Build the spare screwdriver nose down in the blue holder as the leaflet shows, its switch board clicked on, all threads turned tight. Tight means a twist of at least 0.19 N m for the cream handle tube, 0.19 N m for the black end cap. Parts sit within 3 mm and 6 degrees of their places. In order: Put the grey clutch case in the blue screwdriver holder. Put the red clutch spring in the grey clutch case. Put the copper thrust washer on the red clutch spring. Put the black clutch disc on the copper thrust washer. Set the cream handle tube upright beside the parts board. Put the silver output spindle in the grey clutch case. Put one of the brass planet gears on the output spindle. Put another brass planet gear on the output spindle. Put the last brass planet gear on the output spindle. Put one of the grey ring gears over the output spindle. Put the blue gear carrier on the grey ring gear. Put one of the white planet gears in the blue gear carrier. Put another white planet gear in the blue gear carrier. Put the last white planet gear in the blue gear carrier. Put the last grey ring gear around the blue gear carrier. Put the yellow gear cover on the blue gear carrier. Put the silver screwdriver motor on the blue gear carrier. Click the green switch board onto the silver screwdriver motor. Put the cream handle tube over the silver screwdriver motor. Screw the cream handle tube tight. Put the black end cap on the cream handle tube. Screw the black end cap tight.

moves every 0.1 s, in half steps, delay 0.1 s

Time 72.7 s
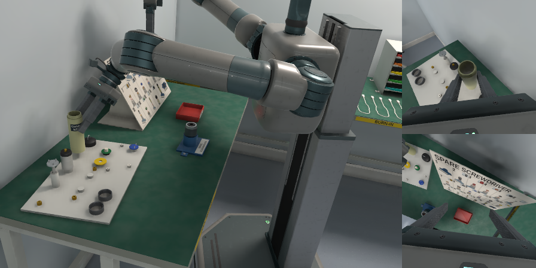C529 R460594606500600500493500600128e510553668 L412646505451571449428500569046e474565466

hold
hold
hold
L504500499
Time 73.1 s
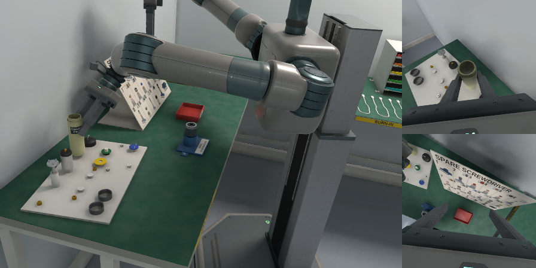C529 R460594606500600500493500600128e510553668 L412647505451571449428500570046e474565466

L504504499
L504508499
L504510499
L502510499
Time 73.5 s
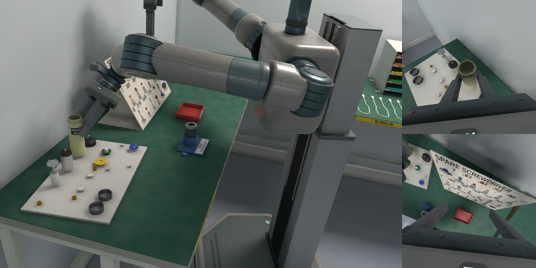C529 R460594606500600500493500600128e510553668 L412648505451571449428500570046e474566466

L502510499
L501508497
hold
hold
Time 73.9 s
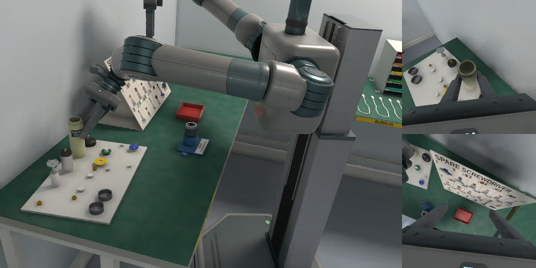C529 R460594606500600500493500600128e510553668 L412650505451571449428500570046e473568467

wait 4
L503500497
hold
hold
L503500497500500500513
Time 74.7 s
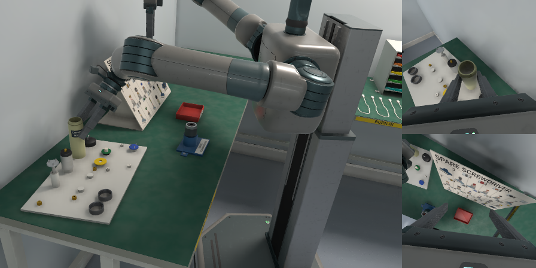C529 R460594606500600500493500600128e510553668 L412650505450570449428500570046e473567466

hold
L501498497
hold
L502486499
L502466499
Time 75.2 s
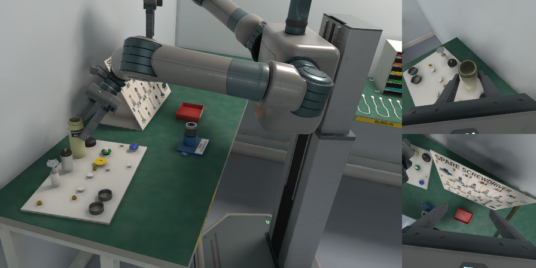C529 R460594606500600500493500600128e510553668 L412650505451571449428500570059e473567466

L502444499
L501428497
L503420497
L503418497
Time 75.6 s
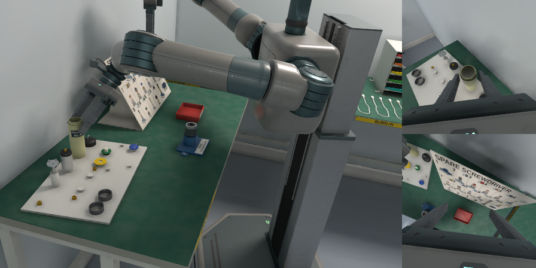C529 R460594606500600500493500600128e510553668 L412641505450571449428500570059e474561465

L503422489503500497500
L499434473508500493500
L496454451517500486495
L495478428524498477500
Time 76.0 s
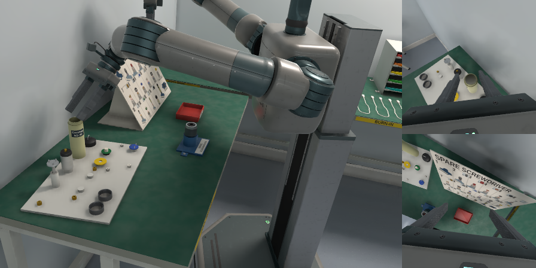C529 R460594606500600500493500600128e510553668 L412629503452573451428500570057e476553459

L493496414530498471495
L493510408534498468500
L493518408536498467494
L495522409536498467500
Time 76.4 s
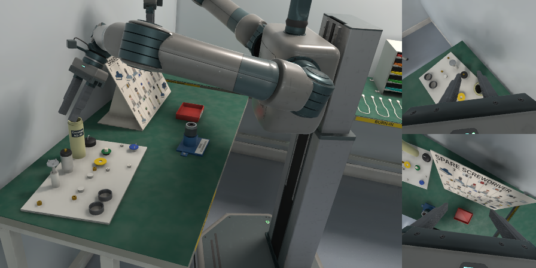C529 R460594606500600500493500600128e510553668 L410628489466587465428500569043e479555439

L495524409536498469500
L496528411536498467500
L495534413536498467500
L497544419534498468500
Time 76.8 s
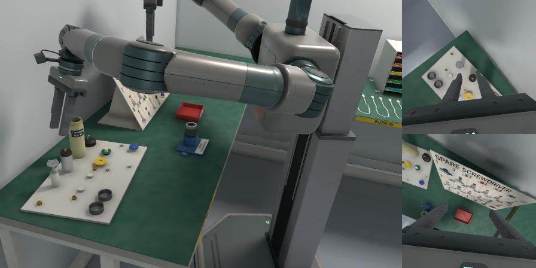C529 R460594606500600500493500600128e511553668 L409633474485597484427500568043e482562425

L499550433529498474500
L500554456520498483500
L501544477
L501526491
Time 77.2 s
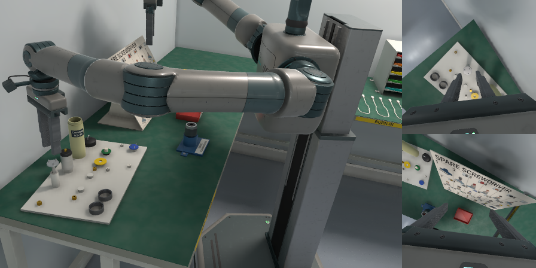C529 R460594606500600500493500600128e511553668 L408642464500600500426500567043e483571420

hold
hold
L503498497500500500500
hold
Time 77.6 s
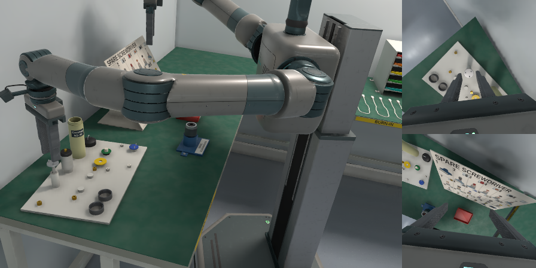C529 R460594606500600500493500600128e511553668 L408644463500600500426500567043e483572420

hold
L504514499
L504526499
L504536499
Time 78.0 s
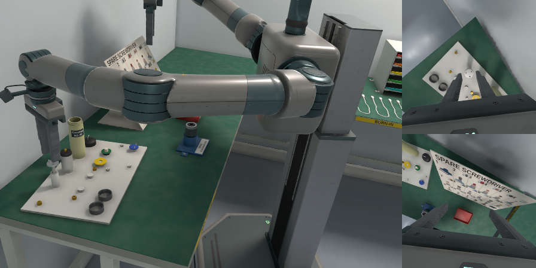C529 R460594606500600500493500600128e511553668 L408645463500600500426500567043e483573420

L502530499
L502520499
hold
hold
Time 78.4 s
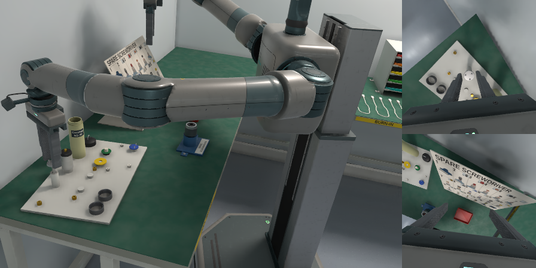C529 R460594606500600500493500600128e511553668 L408650463500600500426500567043e482575420

hold
L504498499500500500485
hold
hold
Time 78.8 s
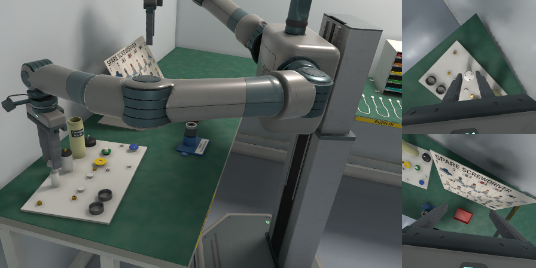C529 R460594606500600500493500600128e511553668 L409650463500600500426500567032e482575420

hold
L502496499500500500495
L502478499
L502456499
L502434499
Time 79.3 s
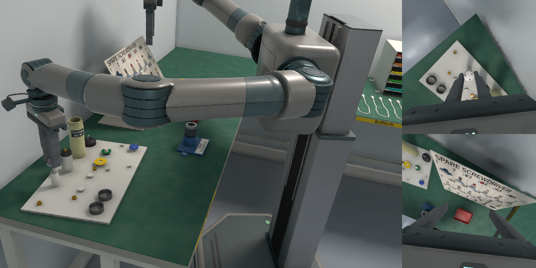C529 R460594606500600500493500600128e511553668 L408648463500600500426500567032e482574420

L504424499
L513424506
L527430518e504460501
L555442539e513460487
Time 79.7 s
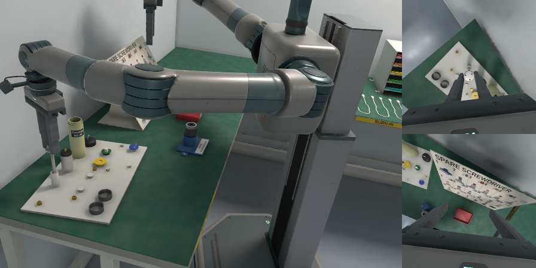C529 R460594606500600500493500600128e511553668 L410635464500600500426500567032e483567420

L580452558500502500500
L602460574502504499500
L611468581
L614474585501504497500
